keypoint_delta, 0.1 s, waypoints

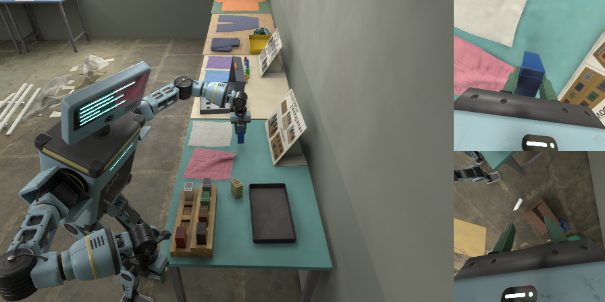R -260 969 516, -2 100 1, 93 2 -36, 60. L 58 1052 1426, 1 100 0, 100 -1 9, 37. Base. Camera 1975, -1 64 77, 100 2 0

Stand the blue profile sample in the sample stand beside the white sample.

R500500500 L494478487489500493508500506 B500499500
